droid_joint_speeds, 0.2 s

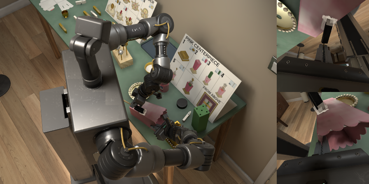R joints 57 -1 -129 71 -9 23 -139, 280 124 45, -47 68 -56, 82 58 0, 2. L joints 72 25 -123 124 -67 -6 -22, 199 227 140, -49 10 -86, -44 -89 15, 4. Torso joints 926. Base. Camera 91 -679 1565, 9 56 -82, 97 -24 -6

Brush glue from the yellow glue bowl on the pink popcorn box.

[0.00, 0.00, 0.00, 0.00, 0.00, 0.00, 0.00, 1.00, 0.03, -0.08, 0.14, -0.15, 0.04, 0.18, 0.07, 1.00, 0.000, 0.000, 0.000, 0.00]
